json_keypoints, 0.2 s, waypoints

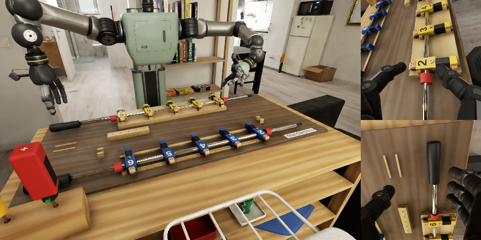R 490 -463 151, 1 3 -100, -100 1 -1, 79, tips 0 -49 145, 23 48 147, 0 48 147, -23 47 147. L 444 294 127, 20 -84 -50, -93 0 -37, 43, tips 0 31 145, 23 -102 130, 0 -30 146, -23 -96 135. Base. Camera 1250 -247 424, -83 29 -47, 34 94 -2
{"right": {"points": [489.6, -467.0, 271.1, 540.0, -463.5, 151.5, 440.6, -462.5, 150.9], "thumb": [0.0, -49.2, 145.2], "index": [23.0, 48.0, 146.8], "middle": [0.0, 47.9, 147.0], "ring": [-23.0, 47.3, 146.8]}, "left": {"points": [420.2, 395.1, 186.4, 414.7, 293.9, 114.7, 473.6, 293.8, 138.4], "thumb": [0.0, 31.2, 144.5], "index": [23.0, -101.7, 130.0], "middle": [0.0, -29.9, 146.5], "ring": [-23.0, -95.6, 135.2]}, "base": [0.0, 0.0, 0.000]}

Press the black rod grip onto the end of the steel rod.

{"right": {"points": [490.3, -467.0, 270.7, 541.1, -463.5, 151.1, 440.9, -462.6, 150.5], "thumb": [0.0, -49.7, 144.9], "index": [23.0, 48.4, 146.8], "middle": [0.0, 48.3, 147.0], "ring": [-23.0, 47.6, 146.8]}, "left": {"points": [421.5, 395.0, 199.7, 415.1, 293.7, 128.1, 474.7, 293.4, 152.0], "thumb": [0.0, 31.1, 144.4], "index": [23.0, -102.6, 129.8], "middle": [0.0, -30.2, 146.2], "ring": [-23.0, -98.9, 132.3]}}
